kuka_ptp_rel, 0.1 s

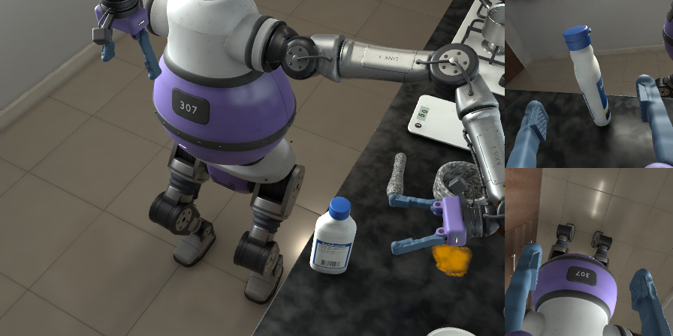R joints 141 4 -99 76 -40 98 -109, 375 29 372, 0 0 -100, 0 -100 0, 100. L joints 29 105 -59 67 5 100 -114, 327 598 172, 36 -90 -26, -93 -37 0, 100. Torso joints 207. Camera 1013 657 1019, -59 -33 -74, -49 87 1

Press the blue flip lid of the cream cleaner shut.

L: PTP_REL {A1 0.02, A2 0.10, A3 -0.05, A4 -0.02, A5 0.05, A6 0.11, A7 0.00}
